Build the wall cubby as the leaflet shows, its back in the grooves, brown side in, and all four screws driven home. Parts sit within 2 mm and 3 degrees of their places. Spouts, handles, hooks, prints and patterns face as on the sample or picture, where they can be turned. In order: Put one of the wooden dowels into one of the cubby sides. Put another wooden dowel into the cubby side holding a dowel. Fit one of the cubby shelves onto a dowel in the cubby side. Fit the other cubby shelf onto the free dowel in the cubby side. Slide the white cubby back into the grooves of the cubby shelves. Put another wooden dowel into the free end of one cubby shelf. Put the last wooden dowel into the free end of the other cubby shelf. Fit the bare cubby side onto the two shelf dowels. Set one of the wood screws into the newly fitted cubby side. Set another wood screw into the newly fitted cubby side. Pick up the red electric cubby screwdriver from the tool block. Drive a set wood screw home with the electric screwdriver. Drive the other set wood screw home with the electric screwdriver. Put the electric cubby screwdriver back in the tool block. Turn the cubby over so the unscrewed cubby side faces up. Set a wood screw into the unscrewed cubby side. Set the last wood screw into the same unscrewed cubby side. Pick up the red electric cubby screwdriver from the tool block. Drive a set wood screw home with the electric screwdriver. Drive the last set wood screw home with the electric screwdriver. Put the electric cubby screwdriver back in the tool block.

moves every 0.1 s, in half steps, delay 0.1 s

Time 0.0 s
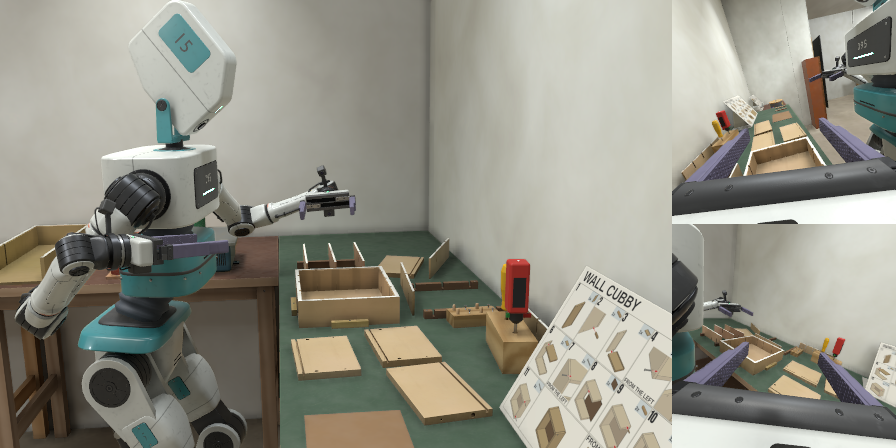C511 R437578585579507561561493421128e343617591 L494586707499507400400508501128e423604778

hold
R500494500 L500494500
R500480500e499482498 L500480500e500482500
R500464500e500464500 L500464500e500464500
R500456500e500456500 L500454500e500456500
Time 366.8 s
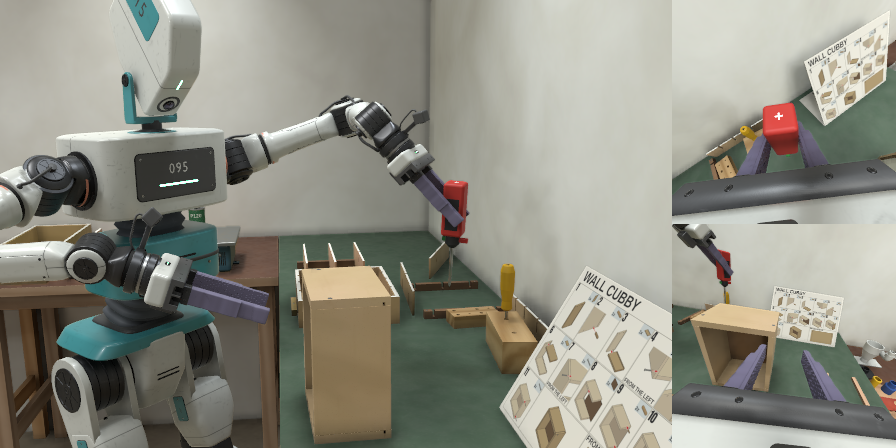C511 R474585498593534511512500401066e334562493 L564568579564573477461505408041e511520669

R441458452 L597556522492472495500
R451466460 L591554520493474497500
R465476470 L577548517494478499500
R478484483 L560538512496484500500
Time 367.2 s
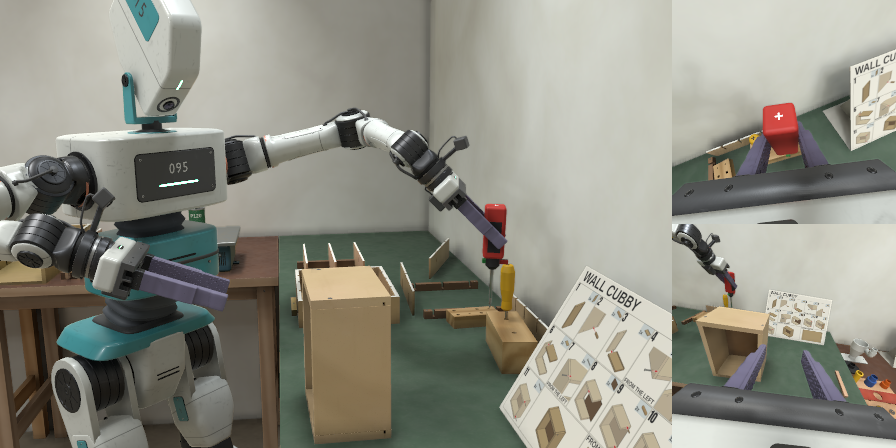C511 R460575485593535511512500401066e324552496 L589583586570571491485502401041e514527662

R489492490 L538524507497490499500
L520514502499494498500
L508506497499498498500
hold
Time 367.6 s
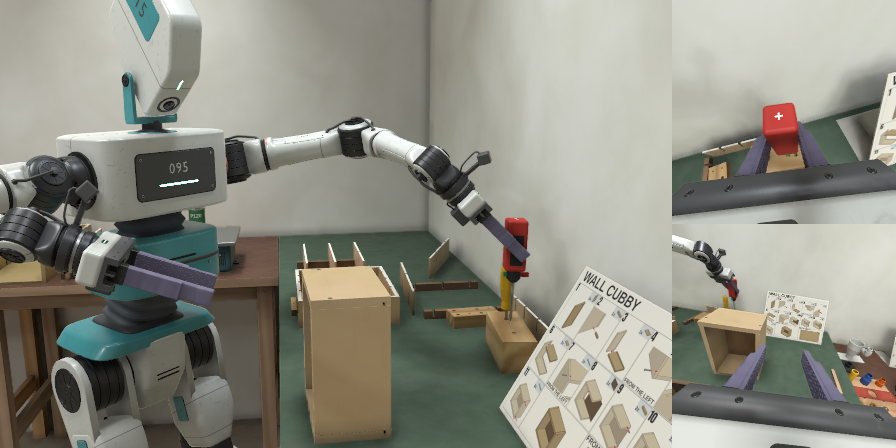C511 R457573482593534512512500401066e322549497 L598589589570571496494500400041e515532657

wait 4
L499496498
hold
hold
hold
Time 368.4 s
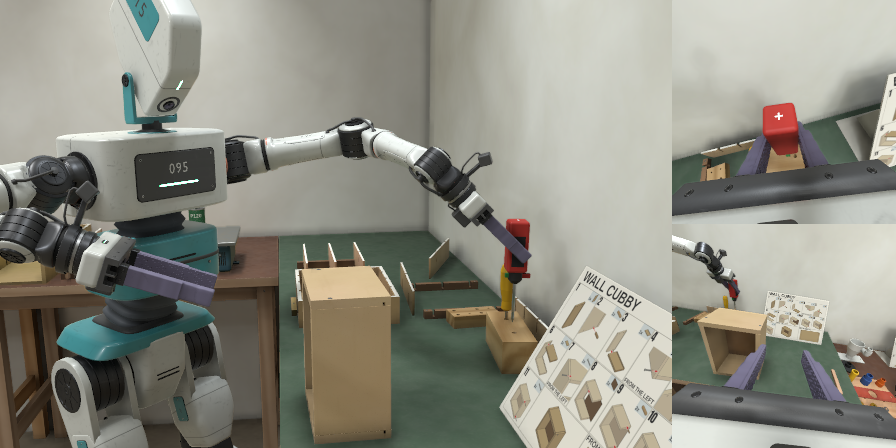C511 R457573482593534512512500401066e322549497 L599589588570571496494500400041e515532657

L498502494
L500506488
L499510484
L498510482
L499512487
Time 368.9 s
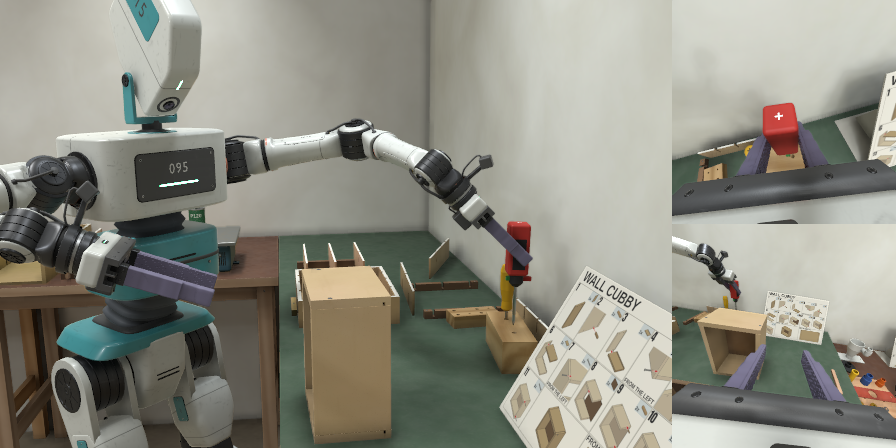C511 R457573482593534512512500401066e322549497 L599591587570571496494500400041e515533654

L497512492
L499512498
L500510500
L500508500
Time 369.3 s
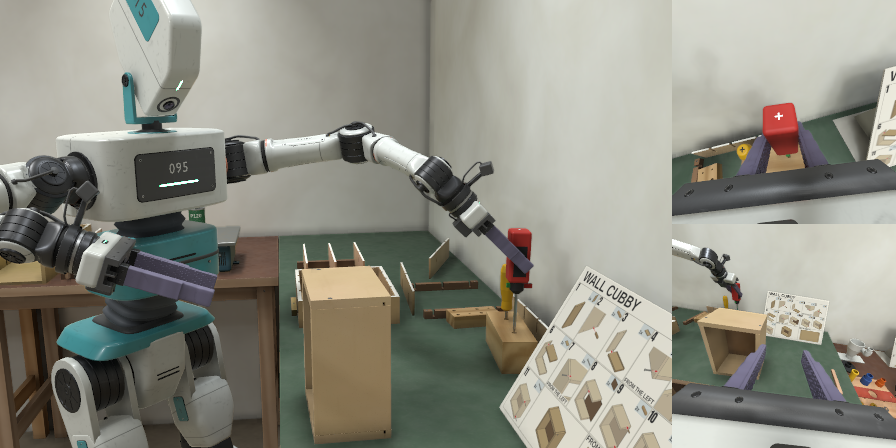C511 R457573482593534512512500401066e322549497 L598594584571571496494500400041e515534652

L500504500
hold
hold
hold
L497508499
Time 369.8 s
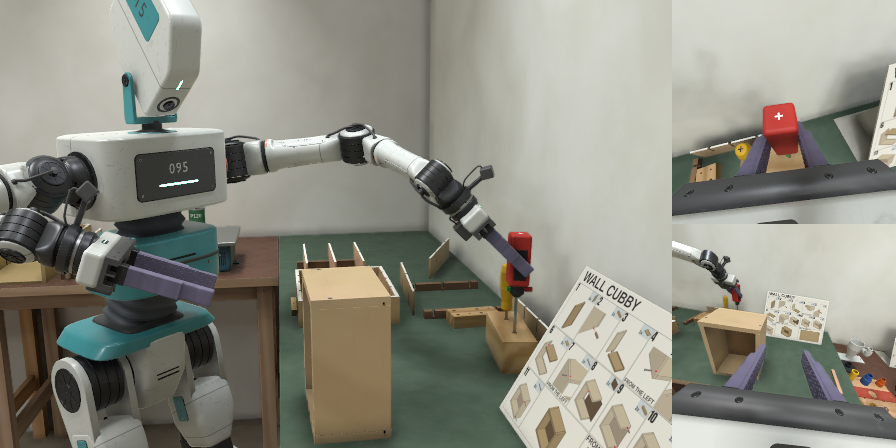C511 R457573482593534512512500401066e322549497 L599596584570571496494500400041e515535652

L497518499
L499526498
L500540500e501512494
L500556500e501514494
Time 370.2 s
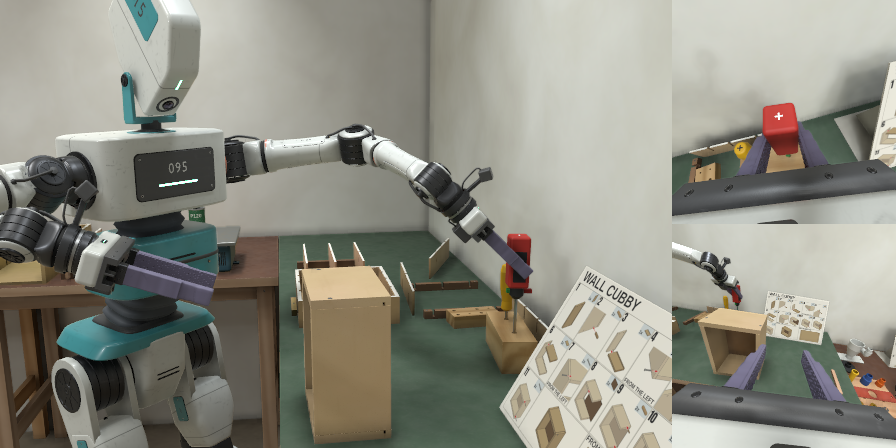C511 R456573483593534512512500401066e322549497 L598597584571570496494500400041e515536651

L502542499
L499522498
L499522498
R500500500 L499518498
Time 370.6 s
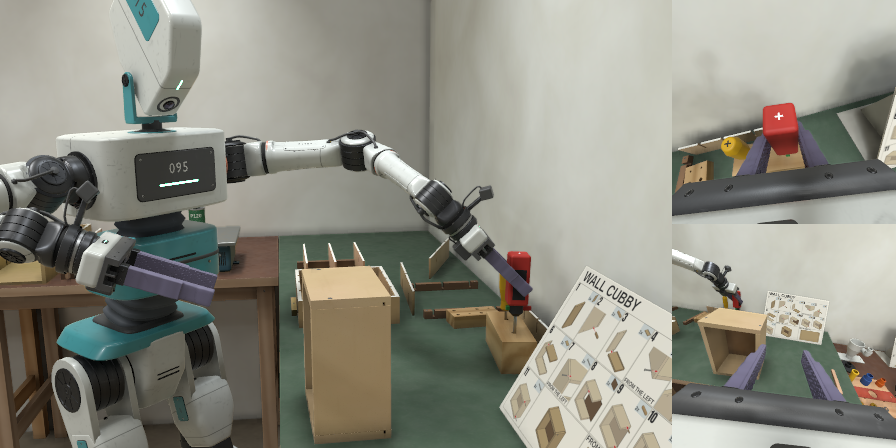C511 R457573482593534512512500401066e322549497 L598607584570571496494500400041e515539650

L500512500500500500524
L500504500
L500502500
hold
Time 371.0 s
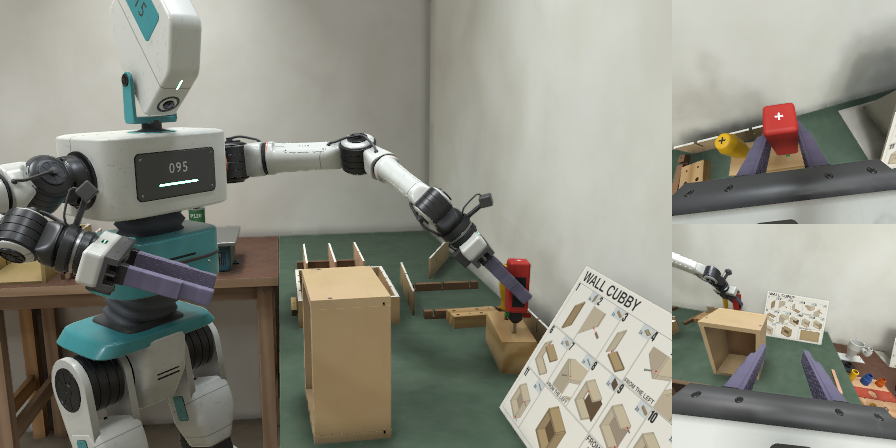C511 R457573482593534512512500401066e322549497 L598610584570571496494500400041e515540649

hold
hold
hold
L497498499
L493494500
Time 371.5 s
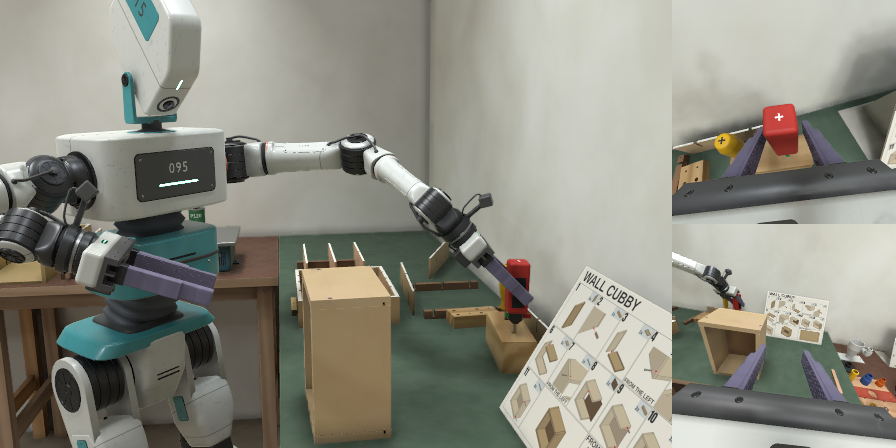C511 R457573482593534512512500401066e322549497 L598610584571571496494500400065e515540650

L485484502
L476476503
L466466503
L459458502
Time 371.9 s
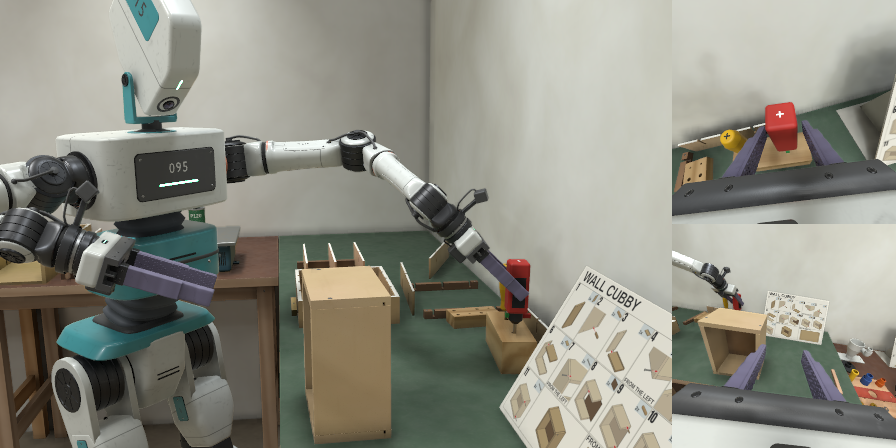C511 R457573482593534512512500401066e322549497 L595607584571571496494500400065e515538652

L459452502
L464446504
L471440502
L478436502
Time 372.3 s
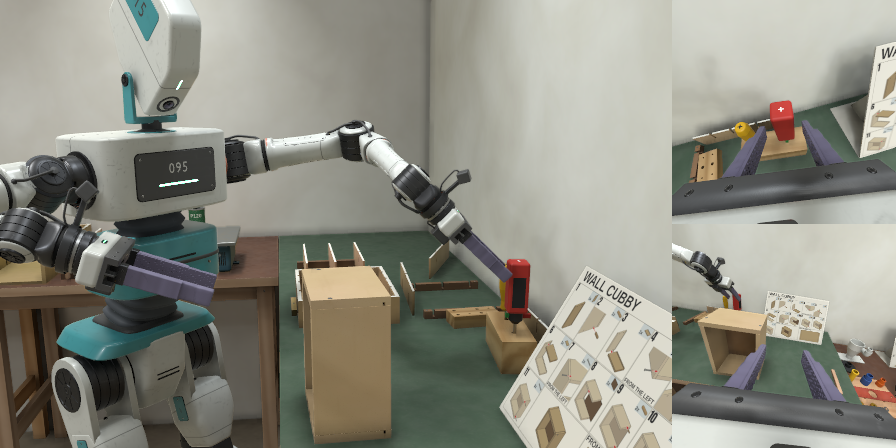C511 R457573482593534512512500401066e322549497 L587596585571571496494500400065e515533657

L488426500e491460508
L498416501
L504416500
L506428498
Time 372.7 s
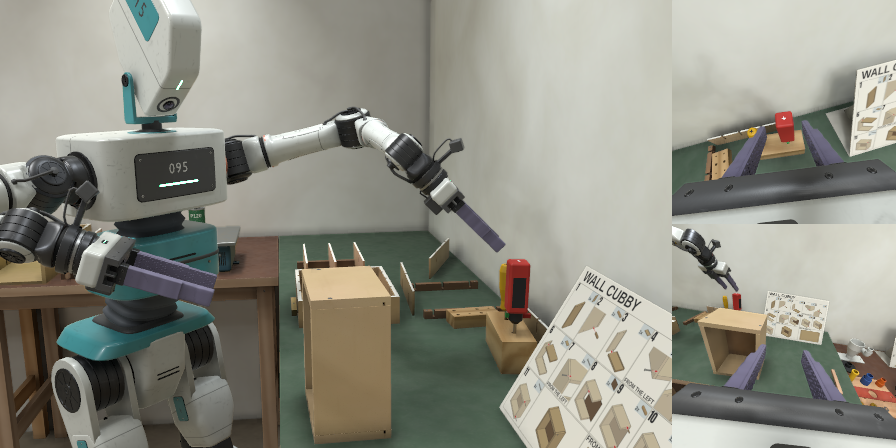C511 R457573482593534512512500401066e322549497 L584579585571571496494500400065e513525659

L507446500
L507464500
L504484500
L502496499
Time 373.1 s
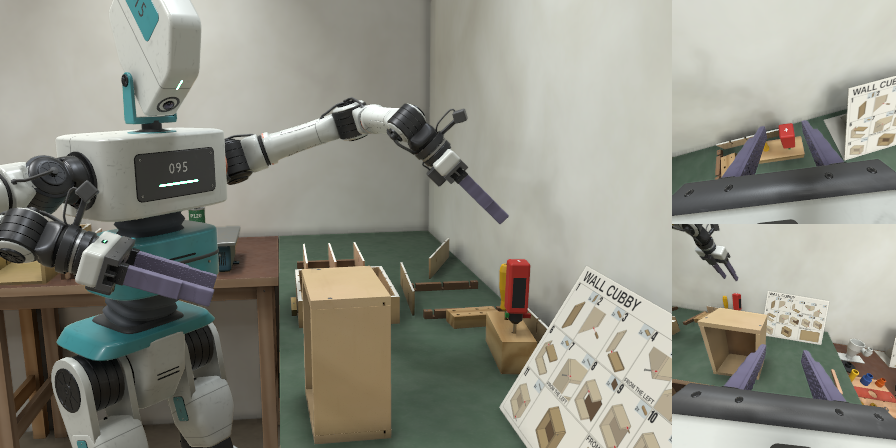C511 R457573482593534512512500401066e322549497 L585567585570571496494500400065e512521659

hold
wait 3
L501502502
hold
hold
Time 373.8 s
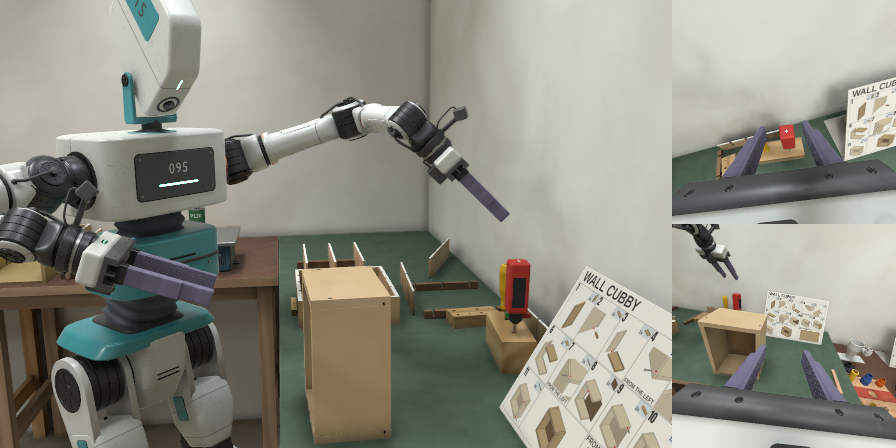C511 R457573482593534512512500401066e322549497 L585566585570571496494500400065e512521659

hold
hold
hold
hold
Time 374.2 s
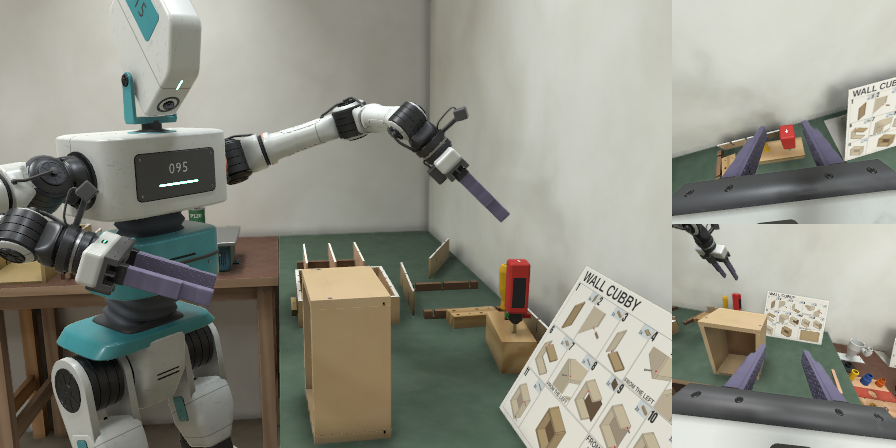C511 R457573482593534512512500401066e322549497 L585567585570571496494500400065e512521659

hold
hold
hold
hold
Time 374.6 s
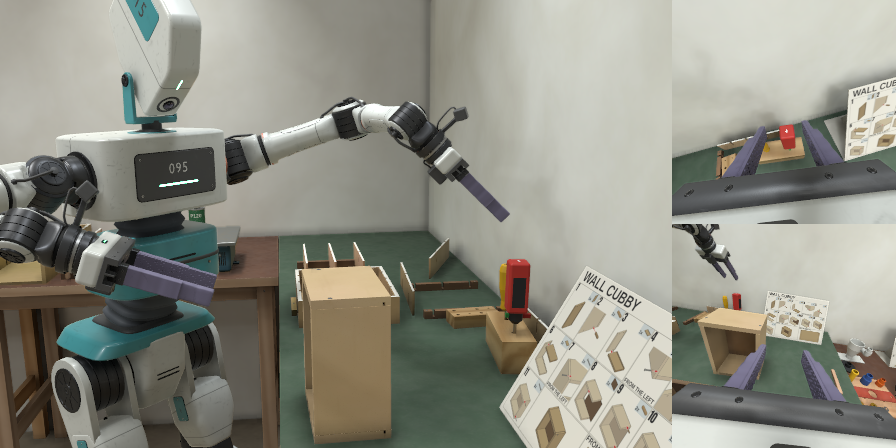C511 R457573482593534512512500401066e322549497 L585567585570571496494500400065e512521659

done
